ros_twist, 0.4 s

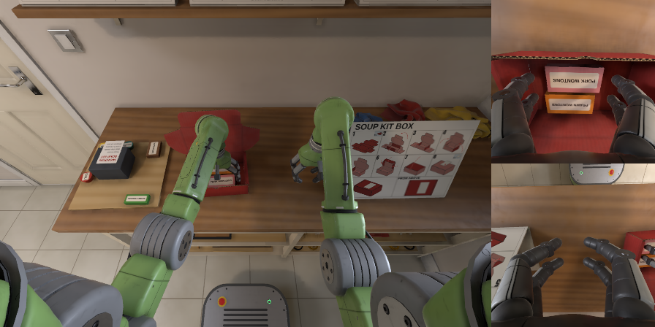R 463 -197 170, 0 0 -100, -1 100 0, 32, tips 18 -24 146, 18 24 147, -18 24 147, -18 -24 147. L 523 95 65, 1 0 -100, -7 100 0, 118, tips 18 67 146, 18 -67 147, -18 -67 147, -18 67 146. Base. Head 0 55. Camera 105 0 749, 57 0 -82, 0 -100 0

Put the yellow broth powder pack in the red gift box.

right_twist: {linear: {x: 0.000, y: 0.000, z: 0.000}, angular: {x: 0.00, y: 0.00, z: 0.00}}
right_gripper: {position: 0.032}
right_thumb: {thumb_x: 0.000, thumb_y: 0.000, thumb_z: 0.000}
right_index: {index_x: 0.000, index_y: 0.000, index_z: 0.000}
right_middle: {middle_x: 0.000, middle_y: 0.000, middle_z: 0.000}
right_ring: {ring_x: 0.000, ring_y: 0.000, ring_z: 0.000}
left_twist: {linear: {x: -0.053, y: -0.003, z: 0.127}, angular: {x: 0.00, y: 0.00, z: 0.00}}
left_gripper: {position: 0.118}
left_thumb: {thumb_x: 0.000, thumb_y: 0.000, thumb_z: 0.000}
left_index: {index_x: 0.000, index_y: 0.000, index_z: 0.000}
left_middle: {middle_x: 0.000, middle_y: 0.000, middle_z: 0.000}
left_ring: {ring_x: 0.000, ring_y: 0.000, ring_z: 0.000}
cmd_vel: {linear: {x: 0.000, y: 0.000}, angular: {z: 0.000}}
head: {pan: 0.00, tilt: 0.00}
